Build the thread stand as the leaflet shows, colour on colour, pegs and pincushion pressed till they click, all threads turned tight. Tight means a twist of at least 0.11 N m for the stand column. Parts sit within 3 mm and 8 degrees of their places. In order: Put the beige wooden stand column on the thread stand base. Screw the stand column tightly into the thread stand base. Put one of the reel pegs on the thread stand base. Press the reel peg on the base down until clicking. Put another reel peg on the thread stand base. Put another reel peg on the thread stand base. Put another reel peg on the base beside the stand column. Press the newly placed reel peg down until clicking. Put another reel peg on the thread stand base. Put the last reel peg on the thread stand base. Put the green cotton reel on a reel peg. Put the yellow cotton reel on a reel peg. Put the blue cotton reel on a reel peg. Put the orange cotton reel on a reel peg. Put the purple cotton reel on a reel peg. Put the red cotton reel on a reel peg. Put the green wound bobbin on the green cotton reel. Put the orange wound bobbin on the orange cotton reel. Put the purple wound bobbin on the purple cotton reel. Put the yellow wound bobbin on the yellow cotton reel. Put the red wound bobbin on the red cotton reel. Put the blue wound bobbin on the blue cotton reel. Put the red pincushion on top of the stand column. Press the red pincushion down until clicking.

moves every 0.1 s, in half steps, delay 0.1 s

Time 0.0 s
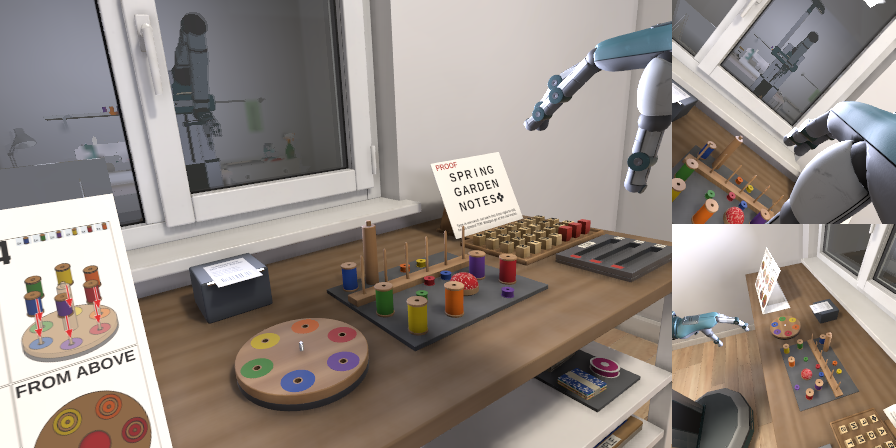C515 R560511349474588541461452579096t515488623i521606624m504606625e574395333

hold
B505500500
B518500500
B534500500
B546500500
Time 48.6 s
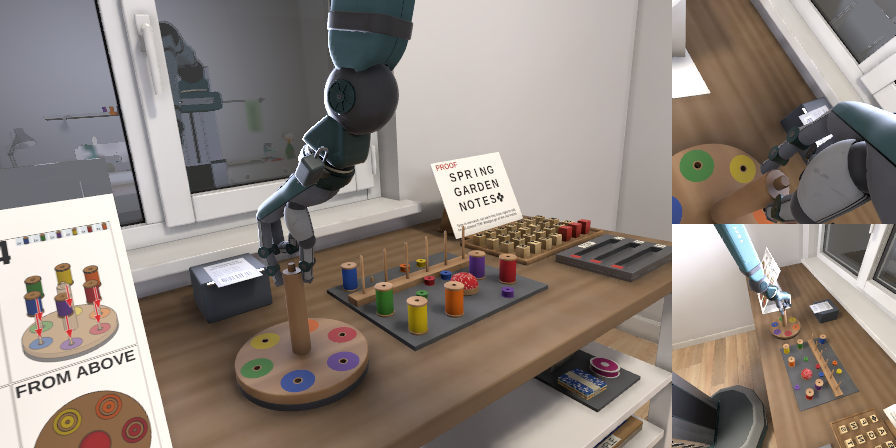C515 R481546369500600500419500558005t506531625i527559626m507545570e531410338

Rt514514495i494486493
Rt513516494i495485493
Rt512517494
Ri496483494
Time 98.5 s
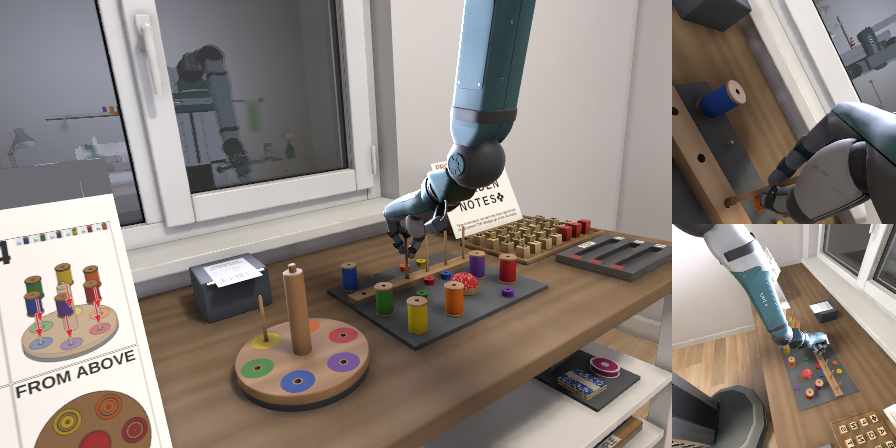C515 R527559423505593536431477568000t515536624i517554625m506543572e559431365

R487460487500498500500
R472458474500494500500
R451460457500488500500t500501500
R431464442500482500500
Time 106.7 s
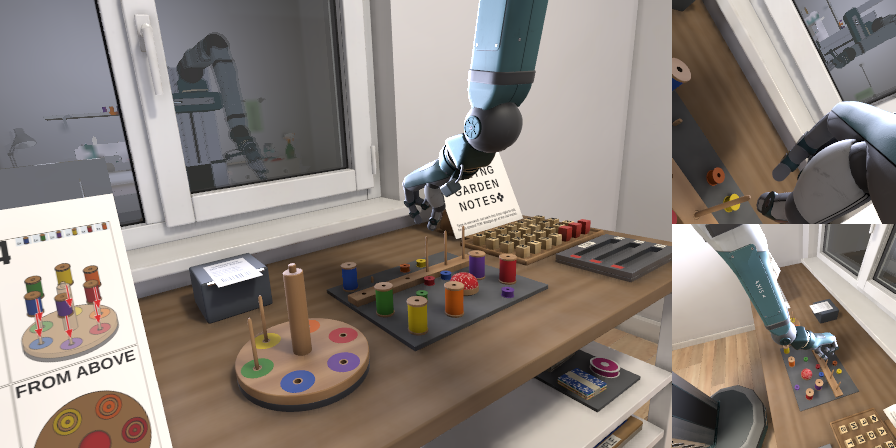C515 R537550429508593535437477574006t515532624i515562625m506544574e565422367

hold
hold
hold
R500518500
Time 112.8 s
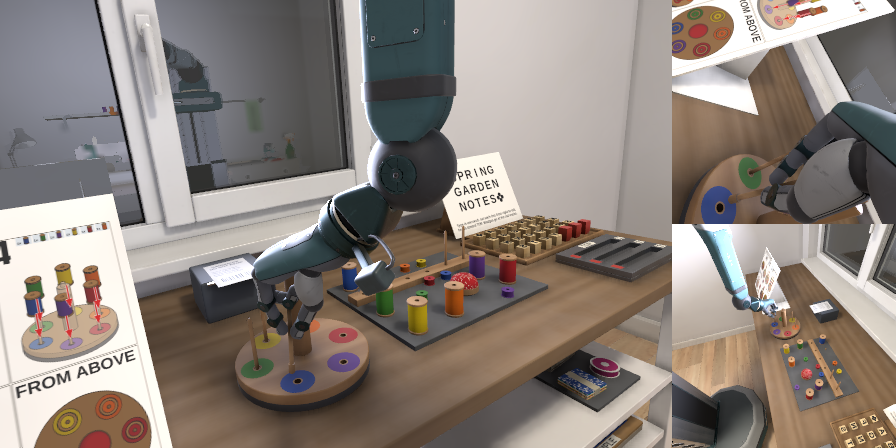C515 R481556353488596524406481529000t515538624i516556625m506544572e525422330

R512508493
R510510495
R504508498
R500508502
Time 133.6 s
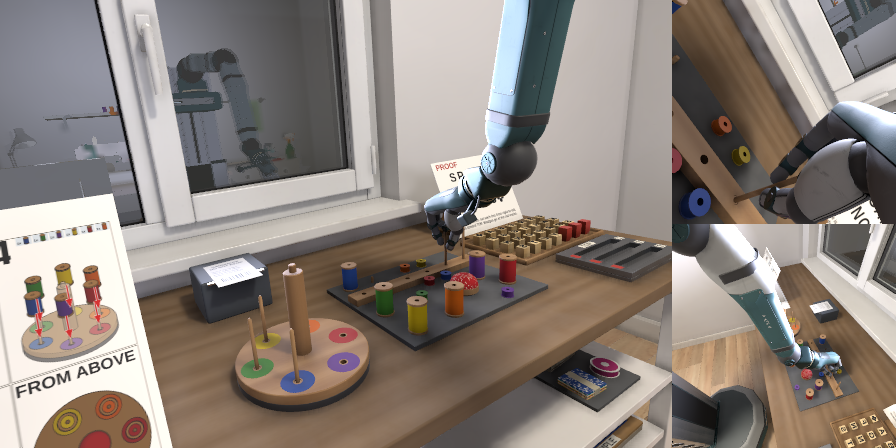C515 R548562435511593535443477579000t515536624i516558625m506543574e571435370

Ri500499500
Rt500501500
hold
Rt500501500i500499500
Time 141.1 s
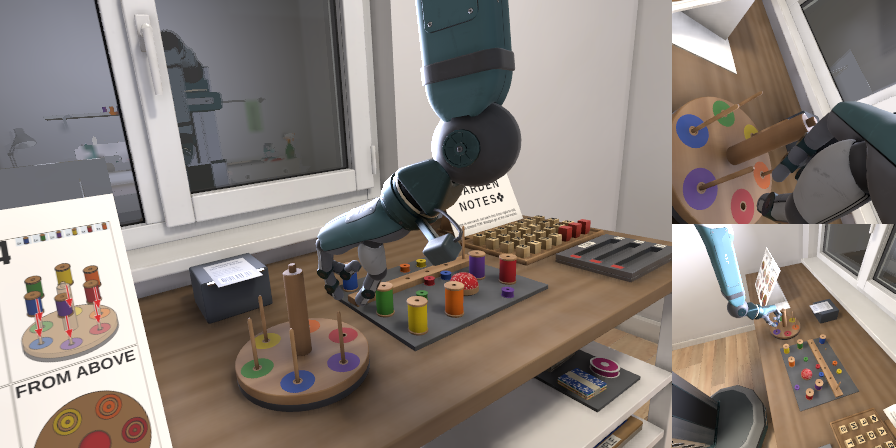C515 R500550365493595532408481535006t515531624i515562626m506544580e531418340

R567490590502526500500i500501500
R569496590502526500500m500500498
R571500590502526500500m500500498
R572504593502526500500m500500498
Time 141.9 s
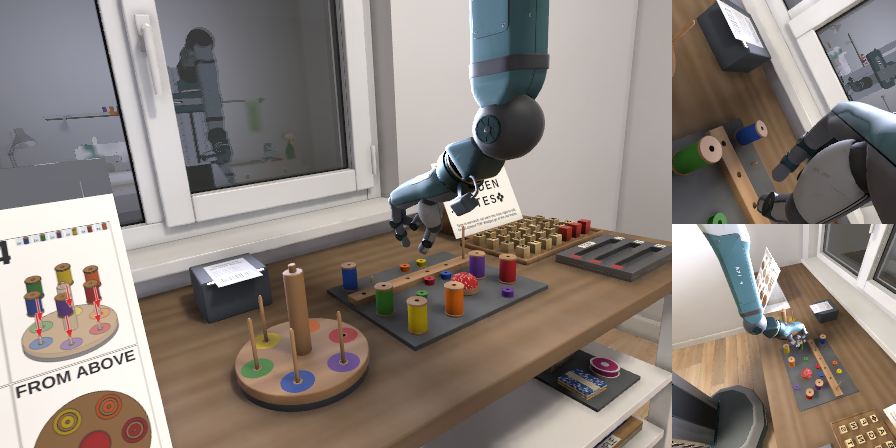C515 R528550402504594534427479565006t515531624i515562626m506543575e553417360

R571508590502522500500
R571508590504520500500
R571506590504520500500
R571508588502518500500
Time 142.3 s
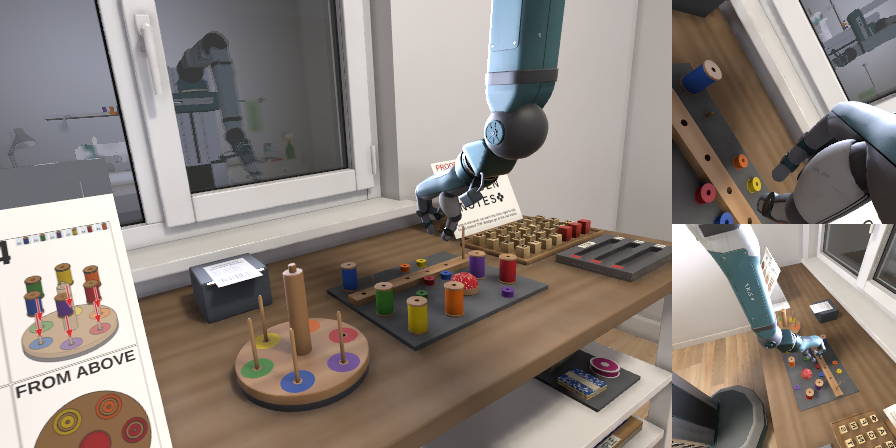C515 R543551421508594534437478575006t515531624i515562626m506543574e564420367

R567508586502518500500
R561506578502516500500
R548506561502512500500
R534504540502508500500
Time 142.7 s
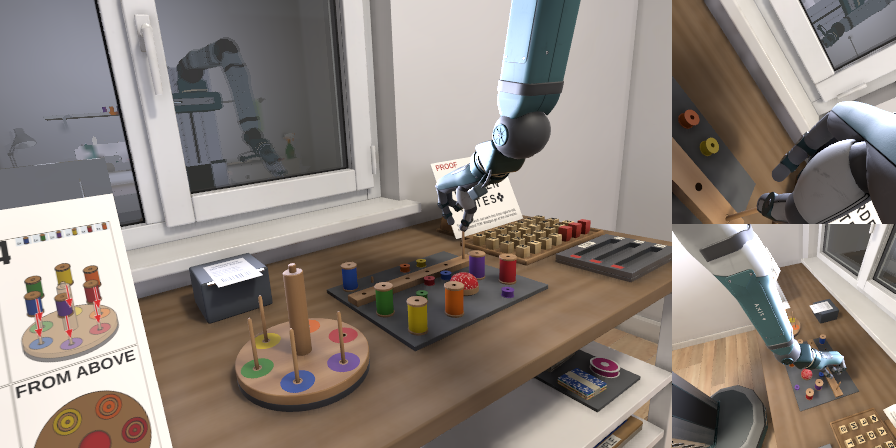C515 R556553438512593534447477582006t515531624i515562626m506543574e574425371

R519504519
R508500506
hold
hold
hold
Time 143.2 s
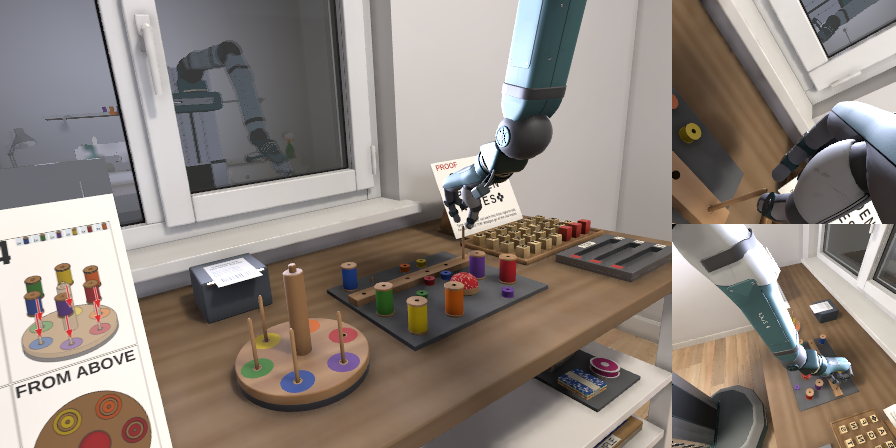C515 R559553442513593534449477583006t515531624i515562626m506543574e578427372

R500518502
R500538502
R500544500
R500538500
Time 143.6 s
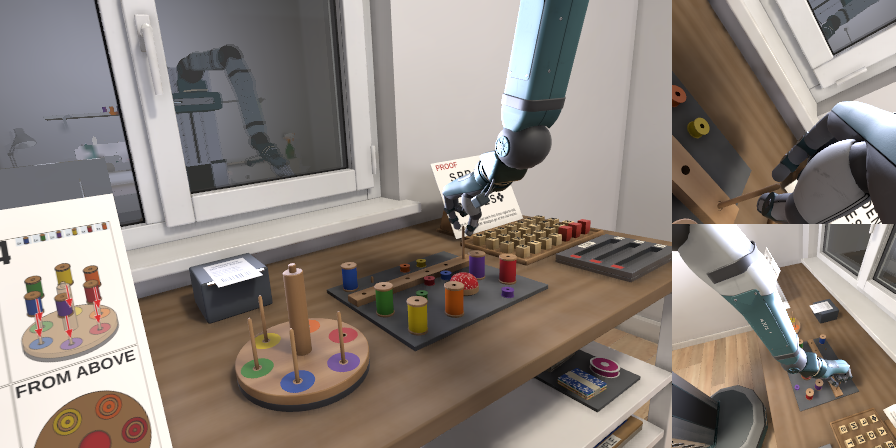C515 R559558442513593534449477583006t515531624i515562626m506543574e578431372

R500522500
hold
hold
hold
Rt500504500i500494500
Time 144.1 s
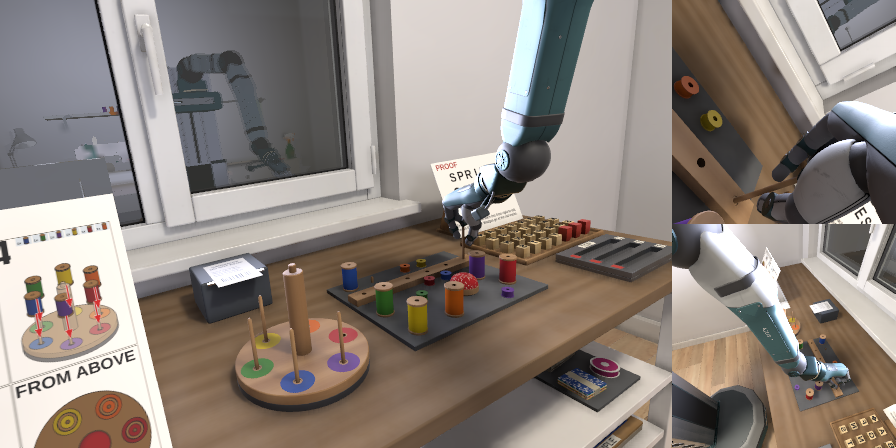C515 R559562442513593534449477583006t515531624i515562626m506543574e578436372

hold
Rt500504500i501495500
hold
Ri500497499m500500499
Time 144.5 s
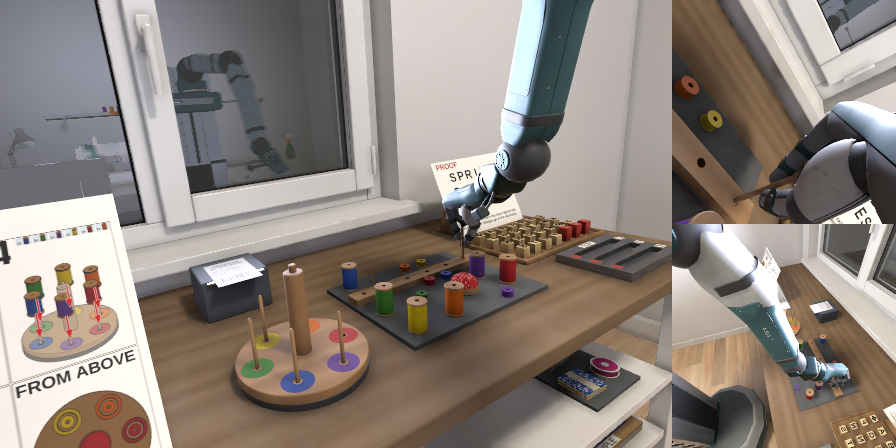C515 R559562442513593534449477583000t515535624i516556626m506543574e578436372

Rt500502500i500499500m500501500
Rt500501500i500498500m500500499
hold
Rt500501499i500497499m500500499
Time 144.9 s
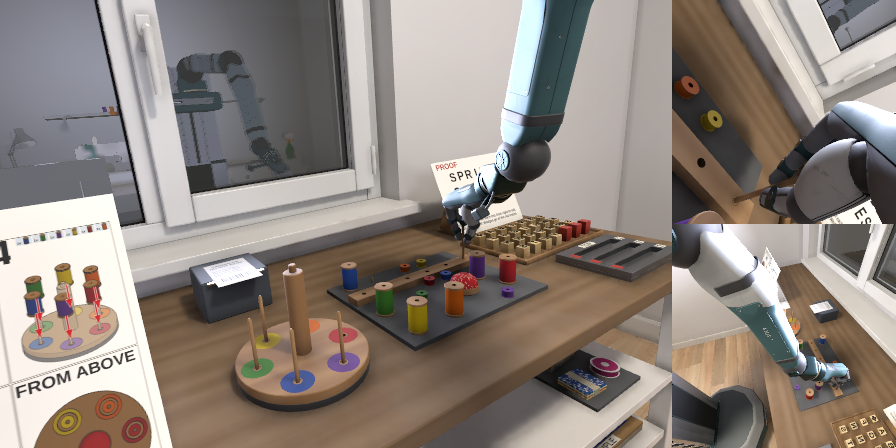C515 R559562442513593534449477583000t515536624i516555626m506544574e578436372

Rm500500499
Rt500501500
Rt500502500
hold
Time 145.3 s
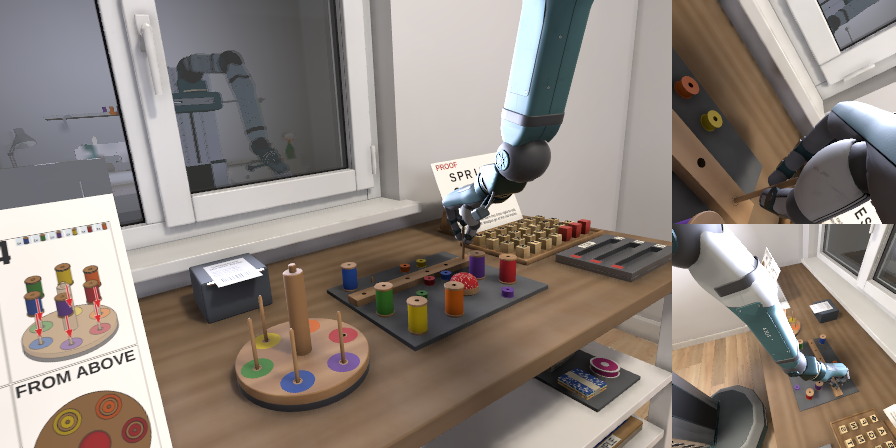C515 R559562442513593534449477583000t515536624i516554625m506544573e578436372

hold
R500498500
R500492498m500500499
R500482498
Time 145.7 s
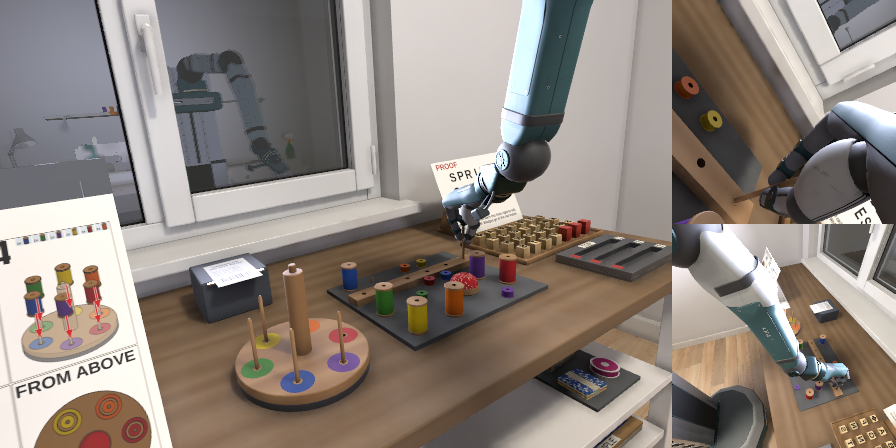C515 R559562442513593534449477583000t515536624i516554625m506544572e578436372

R500474500
R500468502
R496466498
R483474477500496500500
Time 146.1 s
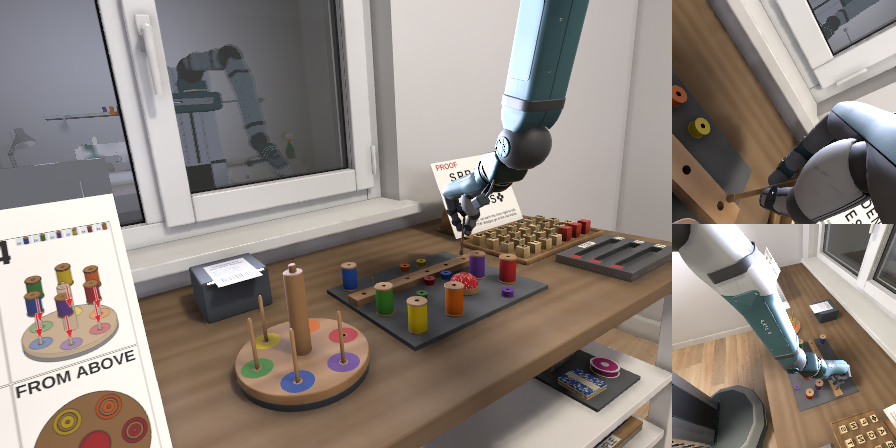C515 R559556442513593534449476583000t515536624i516554625m506544572e578431372

R469488452500492500500
R454498429500488500500
R445500414500486500500
R440500406500484502500
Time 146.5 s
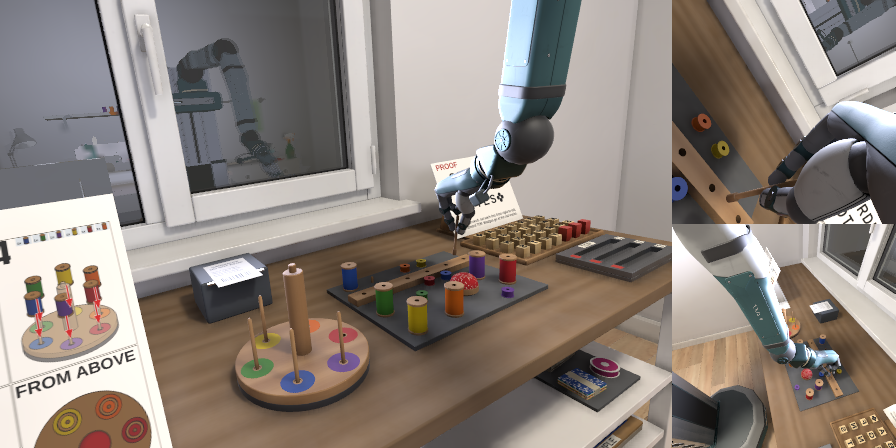C515 R551554430511593535444476579000t515536624i516554625m506544572e573426371

R438502404500482502500
R436502404500480500500
R434504404498480500500
R430504408498478502500
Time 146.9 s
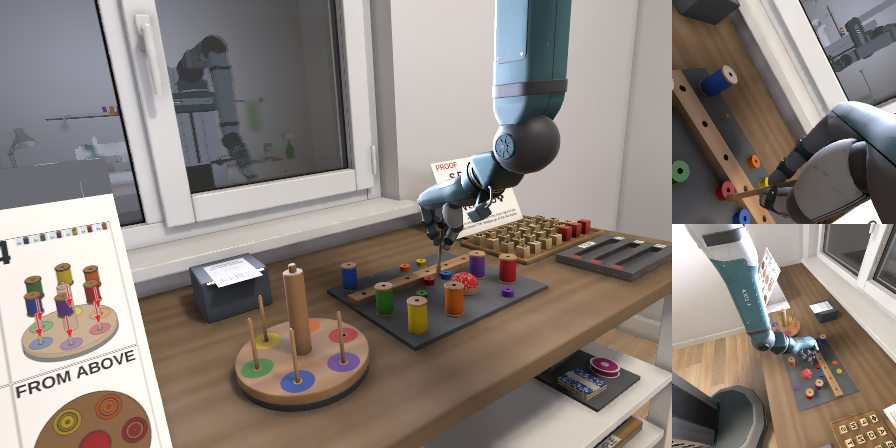C515 R539554411505593537434476571000t515536624i516554625m506544572e563423367

R427504409500478502500
R423504411500476502500
R421504415500476502500
R417504421498476502500
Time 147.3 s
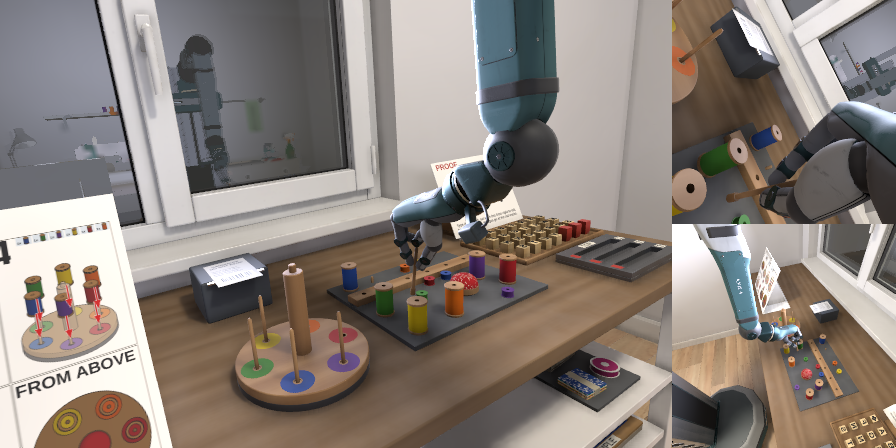C515 R524555392498593537423475559000t515536624i516554625m506544572e551423359

R410504428498474502500
R407502440500476500500
R409502450500478502500
R426504469500484502500
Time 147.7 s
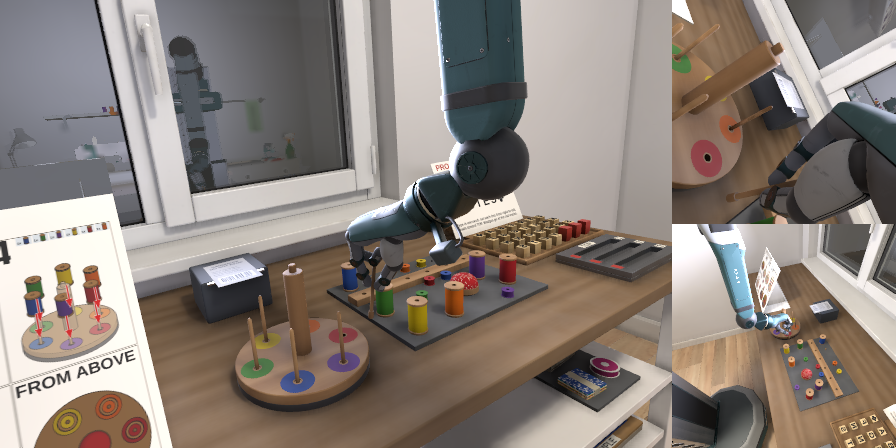C515 R505555378492593536414475545000t515536624i516554625m506544572e539424350

R449504485
R472502492498496500500
hold
R496500498
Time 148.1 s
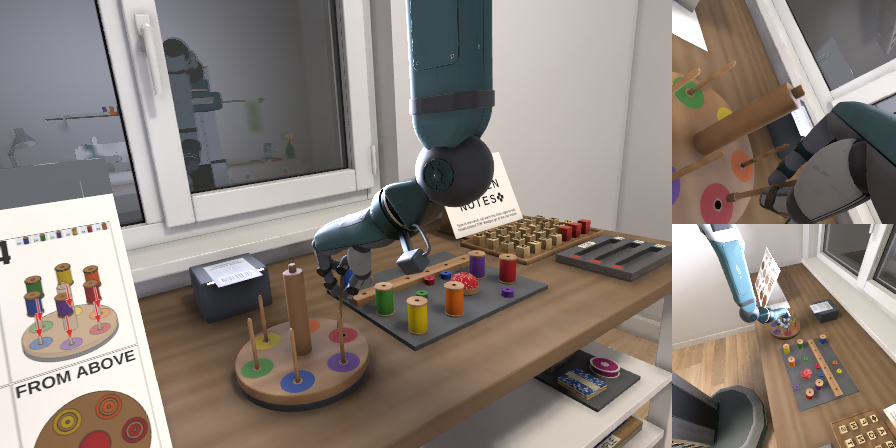C515 R496556376490593535412475540000t515536624i516554625m506544572e534425345

R498500500500500502500
R500500500
hold
R502500498
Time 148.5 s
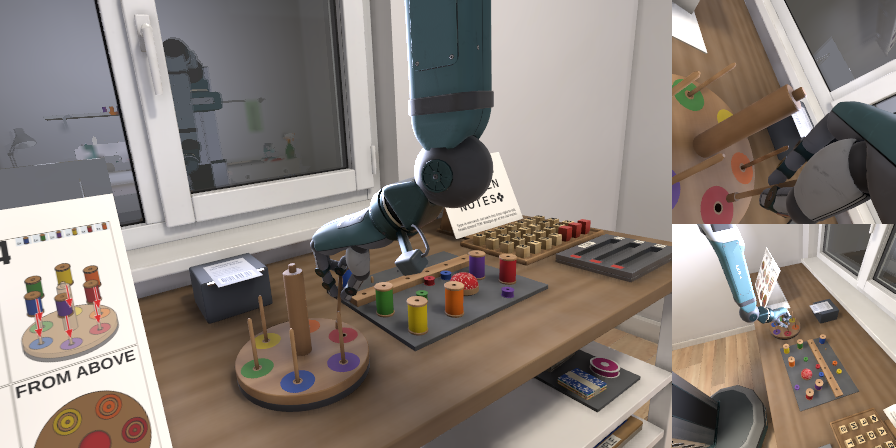C515 R496556375489593535412475540000t515536624i516554625m506544572e534425344

R508504496
R512508495500500500500
R510510497
R504508498
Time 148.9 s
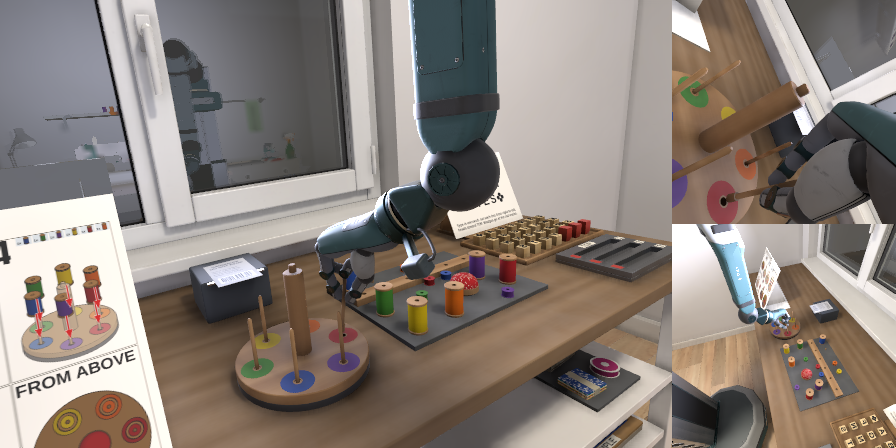C515 R497557375489593535412475541000t515536624i516554625m506544572e534426345

R500508502
R498508504
R496506504
R494504502
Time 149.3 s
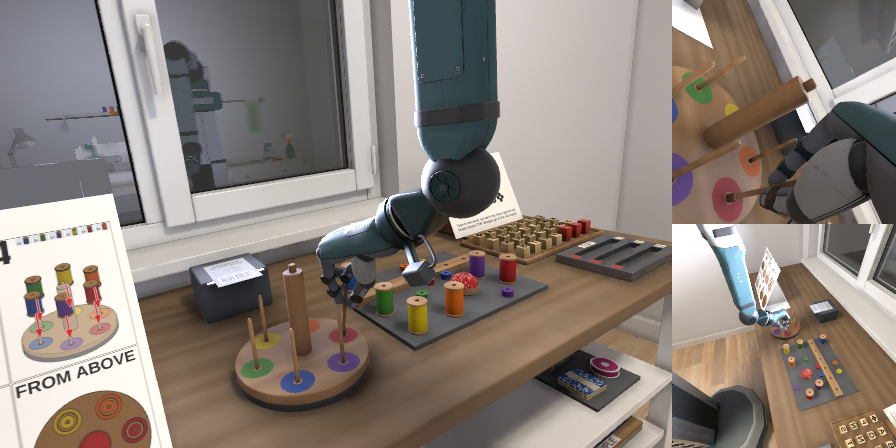C515 R497559375489593535412475541000t515536624i516554625m506544572e534428345

R492502500
R492502502500498500500
R494504502
R498506500
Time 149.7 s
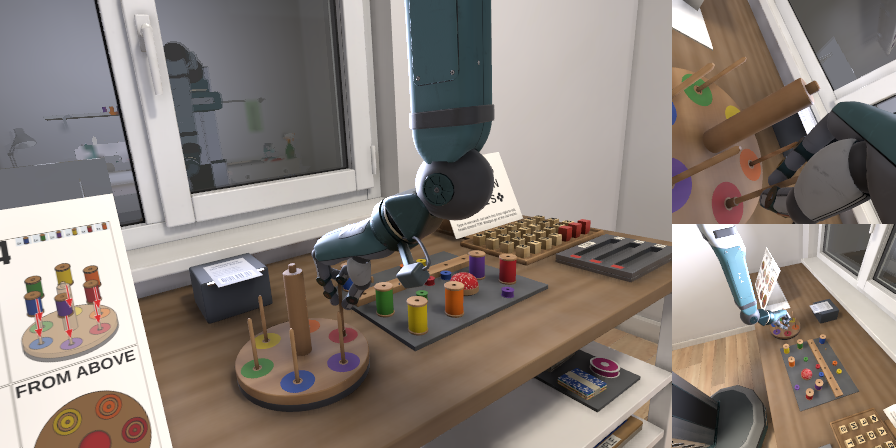C515 R496559375489593535412475540000t515536624i516554625m506544572e534428344

hold
hold
hold
R500508500t500501500i500499500
R500516500t501500500i500500501
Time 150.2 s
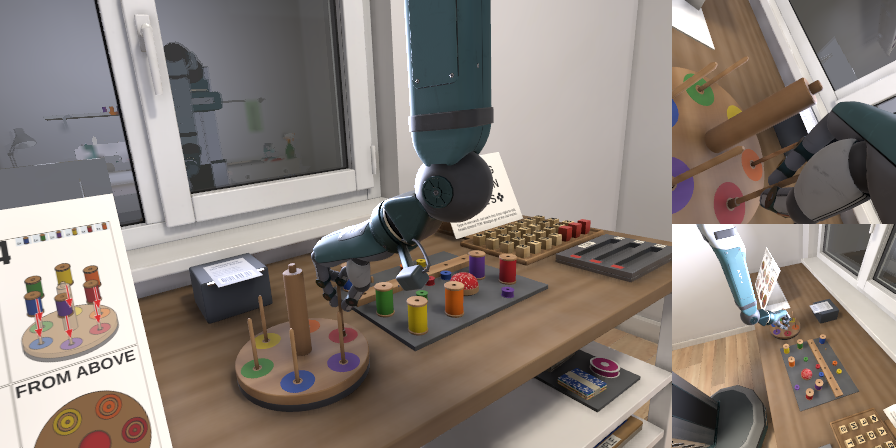C515 R496560375489593535412475540000t515536624i516554625m506544571e534429344

R500522500t500498500i500502500
R500524500t500496500i500504499
R502528498t500494500i499509500m500500502
R502528500i499509500m500500503
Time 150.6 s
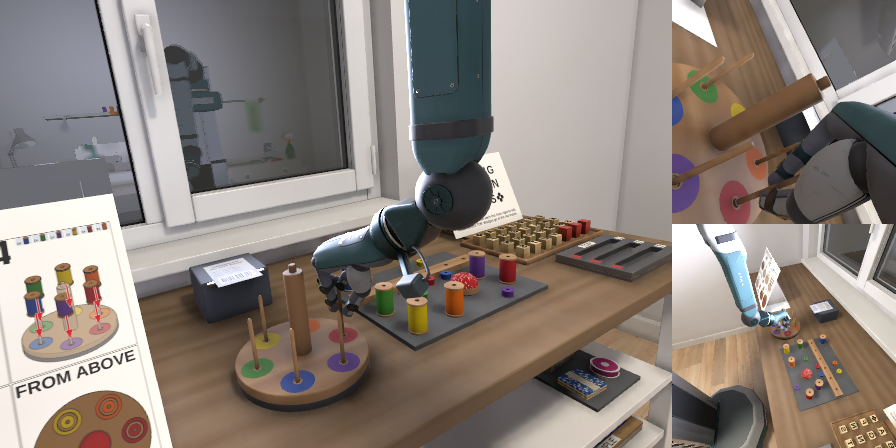C515 R495562375489593535412474540000t515534624i516555627m506544569e534432344

R502524498t500498500i499505500m500500504
Ri500501499m500500506
Rm500499507
Rm500499508
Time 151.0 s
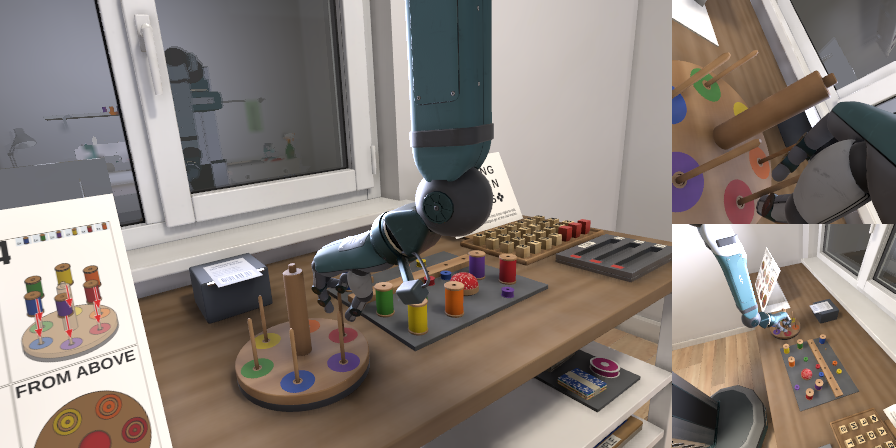C515 R495563375488593535412474540008t515530624i515562626m506545567e534433344

Rt501495500i500506500m500499508
R504512498t501489500i500512500m500499509
R504498498m499499510
R502482502498502498500m499500509
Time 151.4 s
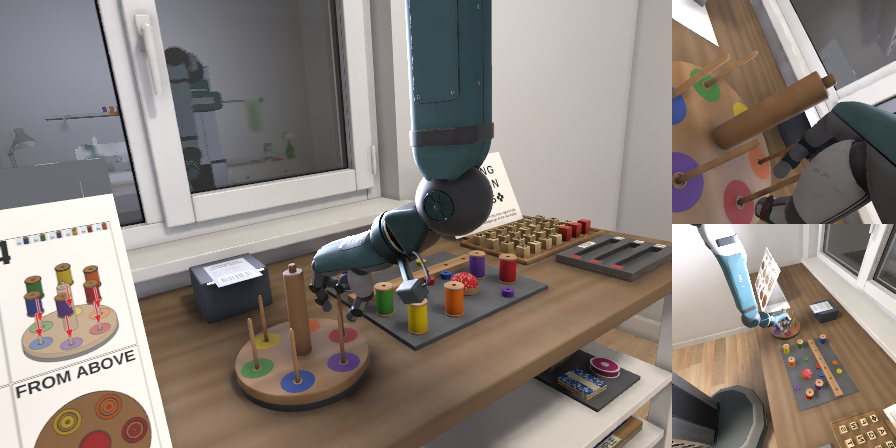C515 R495563375488593535412474540016t515526625i516568625m507545570e534433344

R502466506496504500500m499499508
R511458517488512499500m500499503
R524462530480520497500m500499499
R533480544476526497500m500500497
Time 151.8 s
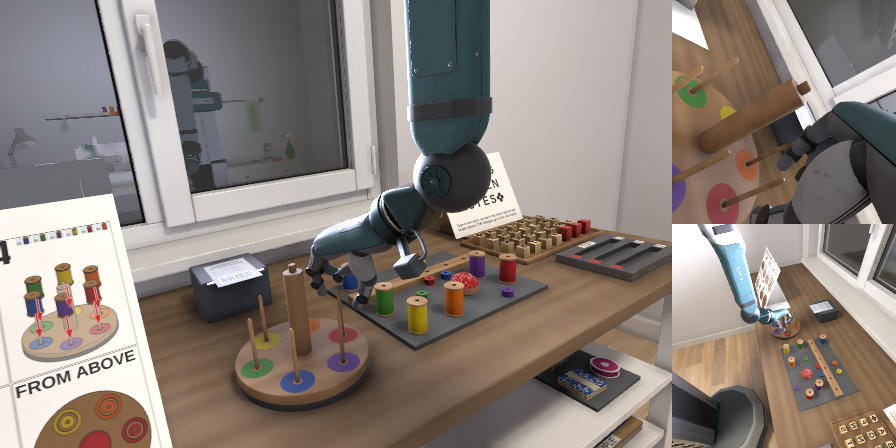C515 R497557376490594531413476544024t515519624i516575625m506543580e534425345

R539500550476528497500m500500497
R543512557476530497500m500500498
R544516559478530499500m500500498
R543518555480530499500
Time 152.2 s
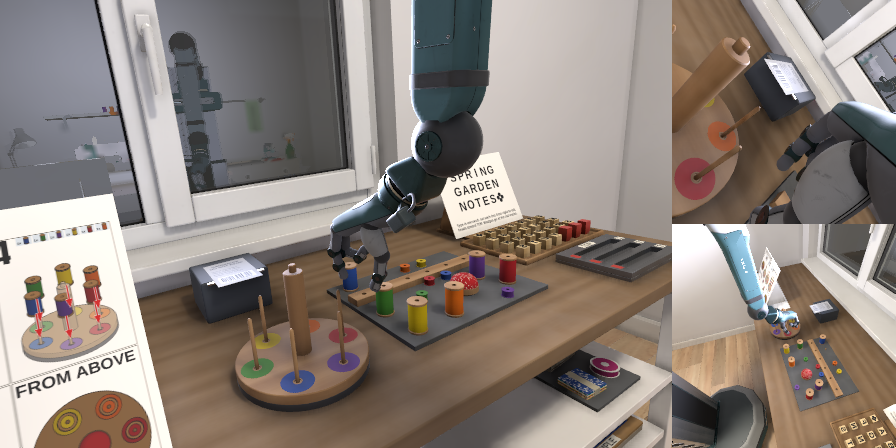C515 R504556385497599516424488563025t515519624i516575625m506543577e541420351

R539516548480526499500m500500498
R530512538486520499500
R520510525490514499500
R513506513
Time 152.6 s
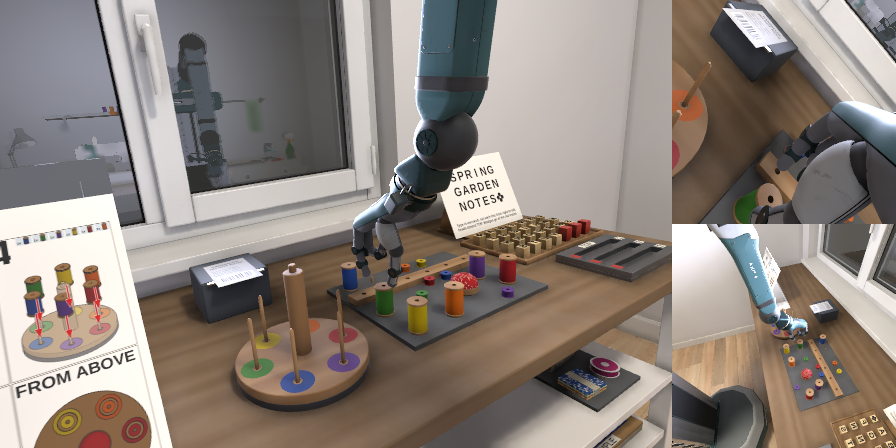C515 R512559395499600502437498578025t515519624i516575625m506543575e547422356

Rm500501500
hold
hold
R500514502
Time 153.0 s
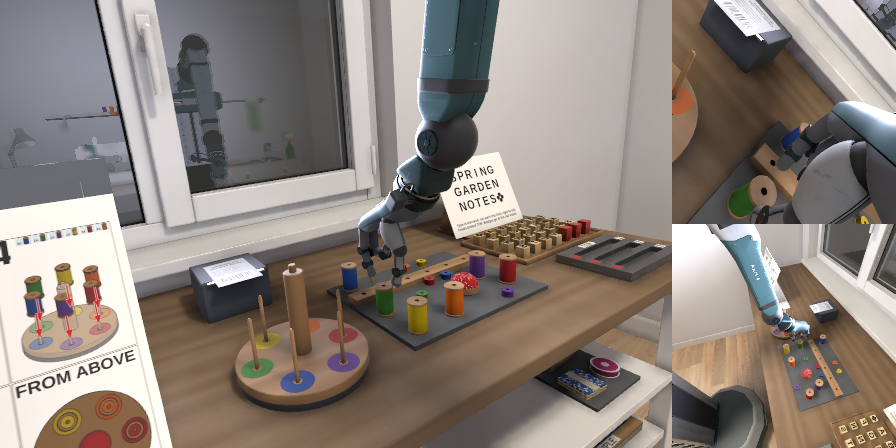C515 R513560396500600500439500580025t515519624i516575625m506544574e548422357

R500526500
R500530500
R500524500
R500514500
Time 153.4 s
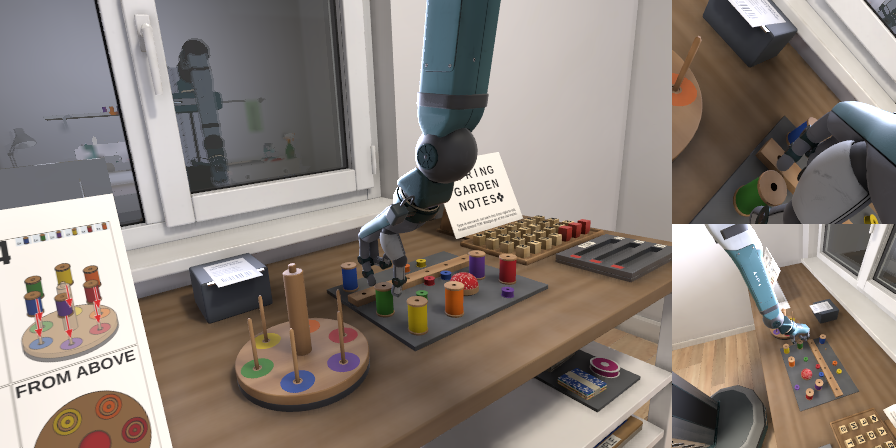C515 R513565396500600500439500580025t515519624i516575625m506544575e547426357

R500504500
hold
hold
Rt500505500i500495500
hold
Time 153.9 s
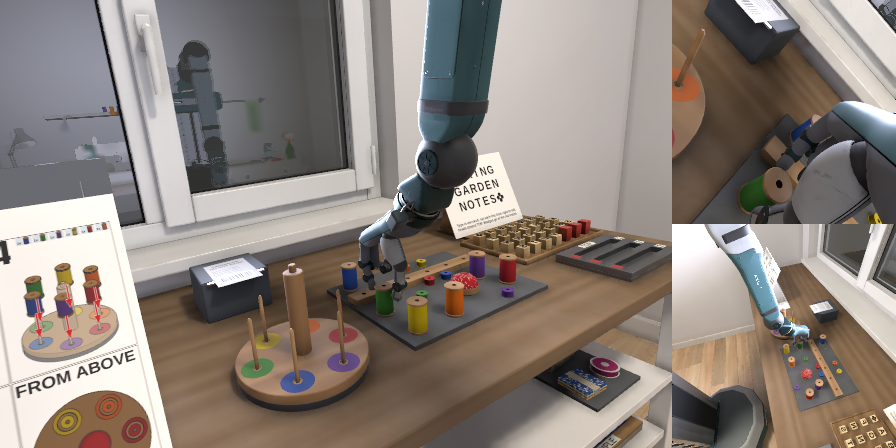C515 R513566396500600500439500580025t515519624i516575625m506544575e547428358

Rt499505500i499495500
Rt499504500i499495500
Rt500504500i500495500
Rt500504500i500495500
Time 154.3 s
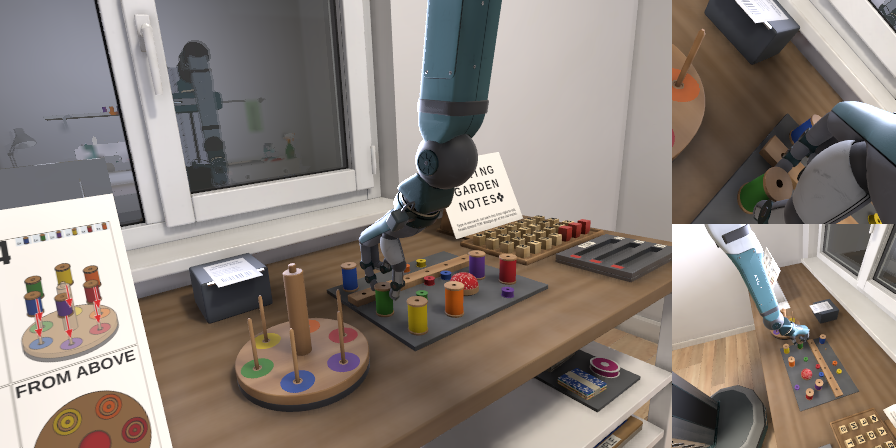C515 R513566396500600500439500580016t515525625i515568626m506544575e547428358

Rt500502499i500497499
Rt501505498i501494498m500500498
Rt501509497i501490497m500500497
Rt501511498m500500497
R500496500m500500497
R498482500m500500497
